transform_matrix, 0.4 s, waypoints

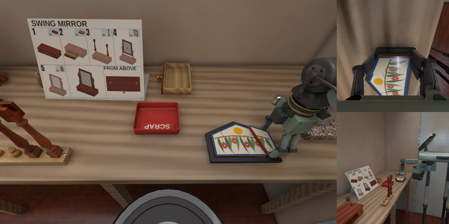R 501 -325 41, 0 0 -100, -100 -1 0, 87. Base. Head 0 49. Camera 234 0 477, 66 0 -75, 0 -100 0
matrix: 0.006 -1.000 -0.005 0.501 -1.000 -0.006 0.004 -0.325 -0.004 0.005 -1.000 0.041; gripper: 0.087
base: 0.000 0.000 0.000
head: -0.002 0.850

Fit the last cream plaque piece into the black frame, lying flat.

matrix: 0.006 -1.000 -0.004 0.500 -1.000 -0.006 0.003 -0.321 -0.003 0.004 -1.000 0.037; gripper: 0.078
